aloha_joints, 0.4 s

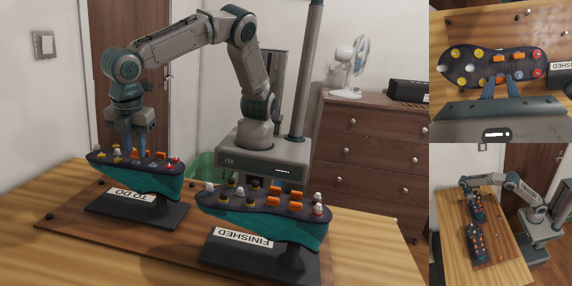R joints 6 40 -25 75 10 79 147, 572 -217 1023, -21 -1 -98, -4 100 0, 25. Torso joints 516. Base. Camera 1203 183 1334, -89 -27 -36, -31 95 6
[0.102, 0.695, -0.442, 1.316, 0.178, 1.374, 2.573, 0.23, 0.516, 0.000, 0.000, 0.000]

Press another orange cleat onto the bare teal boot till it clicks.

[0.102, 0.706, -0.440, 1.339, 0.183, 1.339, 2.570, 0.00, 0.516, 0.000, 0.000, 0.000]
